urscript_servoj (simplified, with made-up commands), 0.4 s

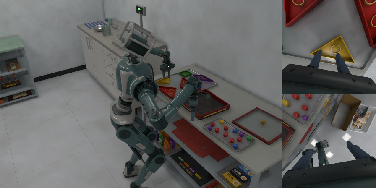R joints 143 94 -118 124 -78 112 -128, 298 -405 216, 0 -1 -100, -32 -95 1, 110. L joints 110 81 -122 111 -92 77 -41, 380 405 52, 0 0 -100, -94 -33 0, 44. Torso joints 341. Base. Camera -210 -1566 1118, 15 84 -52, 98 -20 -5
right: servoj([2.4962, 1.6342, -2.0666, 2.1623, -1.3698, 1.9582, -2.2342])
right: rq_move(0)
left: servoj([1.9153, 1.4145, -2.1331, 1.9407, -1.6012, 1.3392, -0.7190])
left: rq_move(154)
set_torso([0.341])
set_base([0.000, 0.000, 0.0000])

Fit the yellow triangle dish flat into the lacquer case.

left: servoj([1.9125, 1.4452, -2.1266, 2.0357, -1.6318, 1.3517, -0.6404])
set_base([0.000, 0.000, -0.0002])
